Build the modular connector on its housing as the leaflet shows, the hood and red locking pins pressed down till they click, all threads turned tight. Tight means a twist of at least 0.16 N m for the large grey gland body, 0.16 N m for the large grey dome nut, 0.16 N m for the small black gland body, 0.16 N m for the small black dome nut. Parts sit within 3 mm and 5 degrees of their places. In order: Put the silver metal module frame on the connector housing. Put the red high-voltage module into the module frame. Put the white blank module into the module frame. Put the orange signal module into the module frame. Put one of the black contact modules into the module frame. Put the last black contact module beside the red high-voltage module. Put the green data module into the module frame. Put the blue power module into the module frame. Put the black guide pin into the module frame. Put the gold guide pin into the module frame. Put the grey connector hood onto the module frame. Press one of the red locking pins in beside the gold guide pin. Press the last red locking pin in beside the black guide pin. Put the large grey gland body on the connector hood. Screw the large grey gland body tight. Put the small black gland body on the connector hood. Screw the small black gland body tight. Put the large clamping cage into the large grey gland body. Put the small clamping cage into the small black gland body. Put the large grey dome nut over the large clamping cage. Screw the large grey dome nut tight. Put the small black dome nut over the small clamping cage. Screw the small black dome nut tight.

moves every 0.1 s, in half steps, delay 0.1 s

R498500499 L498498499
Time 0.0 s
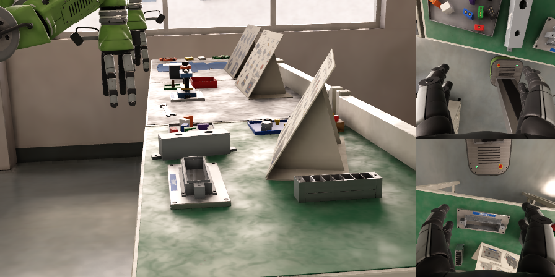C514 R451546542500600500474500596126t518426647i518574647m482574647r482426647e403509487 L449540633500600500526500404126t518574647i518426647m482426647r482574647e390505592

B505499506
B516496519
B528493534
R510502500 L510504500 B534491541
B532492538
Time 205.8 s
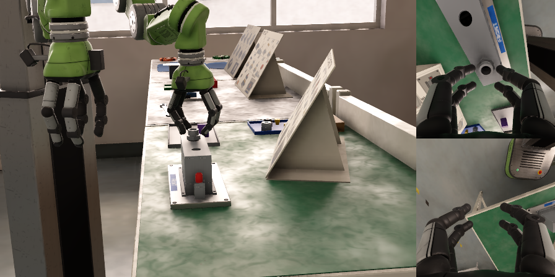C514 R445549469500600501527499596052t518466647i518534646m482534647r482467646e421505540 L491570562502600507404500528036t518526647i518474647m482474646r482526647e460511629

hold
hold
L499500502t500497500i500503500m500502500r500497500
Lt500491500i500509500m500508500r500492500
Lt500488500i500513500m500511500r500488500
Lt500495500i500505500m500505500r500495500
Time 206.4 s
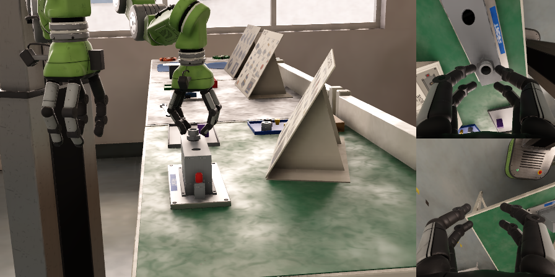C514 R445549469500600501527499596052t518466647i518534646m482534647r482467646e421505540 L491570562502600507404500527025t518520647i518479647m482479646r482521647e461512629

Lt500496498i500507497m500506498r500494497
Lt500489495i500516493m500513495r500487494
Lt500483492i500524488m500520490r500480490
Lm500516492
L499498502500504500500t500482493i500526489m500512495r500488495
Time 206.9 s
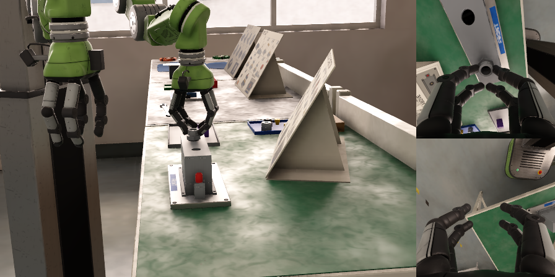C514 R445549469500600501527499596052t518466647i518534646m482534647r482467646e421505540 L491570562502600507404500527019t518517646i518482646m482494641r482505641e460512629

L502498501500526500500
L506498499500554500500
L509498497500582500500
L510498492500602500500
L510500490500608500500
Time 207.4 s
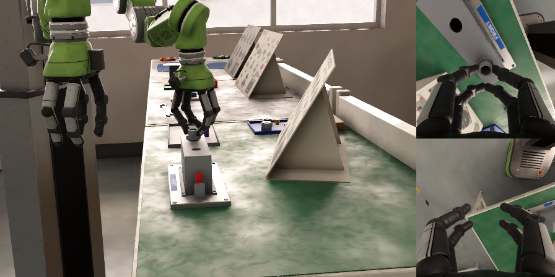C514 R445549469500600501527499596052t518466647i518534646m482534647r482467646e421505540 L492570561505600505427500568019t519517646i518482647m482494642r482505642e461515629

L506500487500608500500
L502498487500610500500
L499500487500610500500
L496500488500610500500
L493500488500610500500
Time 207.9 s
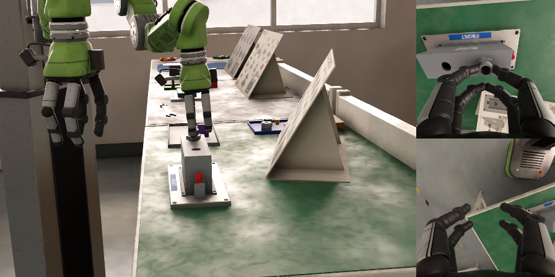C514 R445549469500600501527499596052t518466647i518534646m482534647r482467646e421505540 L494570557507600498521500598019t519517647i518482647m482494642r482505642e461519629

L491500489500610500500
L488500492500610500500
L485500494500610500500
L485498497500608500500
L483498500500610500500
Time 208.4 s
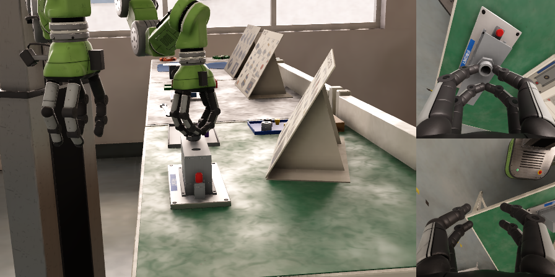C514 R445549469500600501527499596052t518466647i518534646m482534647r482467646e421505540 L491570554502600493595500532019t519517647i518482647m482494642r482505642e461523628

L483500503501610498500
L484498506501610498500
L486498510500610500500
L487498513500610500500
L490498515500608500500
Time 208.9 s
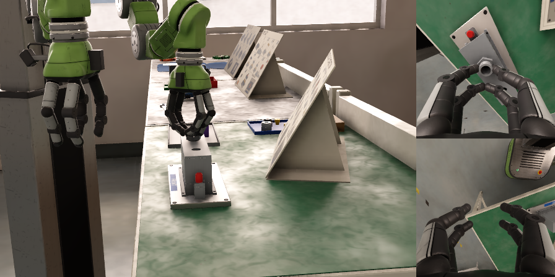C514 R445549469500600501527499596052t518466647i518534646m482534647r482467646e421505540 L487570555495600495576501435019t518517647i518482647m482494642r482505642e461525627

L492500516500610500500
L495500518500606500500
L497498515500590500500
L499498512499570502500
L499498509499540502500
